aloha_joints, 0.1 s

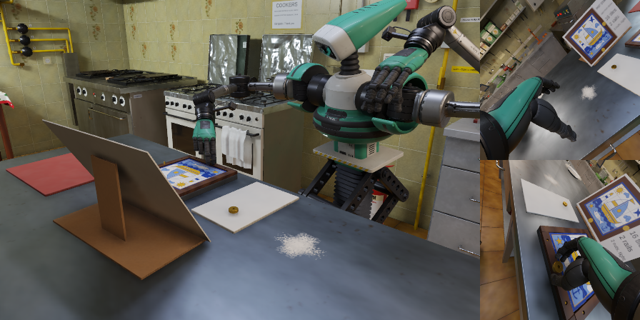R joints 93 67 -85 105 105 -55 -28, 512 -198 49, 1 2 -100, 49 87 2, 34, tips 15 22 125, 24 71 125, 7 72 126, -10 40 66, -21 39 60. L joints 102 99 -46 126 96 -88 29, 379 366 307, 16 0 -99, -99 0 -16, 96, tips 15 12 123, 21 -106 124, 4 -106 125, -13 -107 122, -28 -104 102. Torso joints 218. Base. Camera 1090 847 468, -53 -78 -34, -83 56 -1
[1.774, 1.728, -0.794, 2.192, 1.670, -1.532, 0.507, 1.00, 0.015, 0.012, 0.123, 0.021, -0.106, 0.124, 0.004, -0.106, 0.125, -0.013, -0.107, 0.122, -0.028, -0.104, 0.102, 1.620, 1.167, -1.481, 1.830, 1.827, -0.966, -0.490, 0.36, 0.015, 0.022, 0.125, 0.024, 0.071, 0.125, 0.007, 0.072, 0.126, -0.010, 0.040, 0.066, -0.021, 0.039, 0.060, 0.218, 0.000, 0.000, 0.000]

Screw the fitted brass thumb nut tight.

[1.774, 1.729, -0.794, 2.192, 1.670, -1.532, 0.507, 1.00, 0.015, 0.012, 0.123, 0.021, -0.106, 0.124, 0.004, -0.106, 0.125, -0.013, -0.107, 0.122, -0.028, -0.104, 0.102, 1.619, 1.168, -1.483, 1.831, 1.821, -0.961, -0.481, 0.33, 0.015, 0.024, 0.125, 0.024, 0.071, 0.125, 0.007, 0.069, 0.126, -0.010, 0.040, 0.066, -0.021, 0.039, 0.060, 0.218, 0.000, 0.000, 0.000]
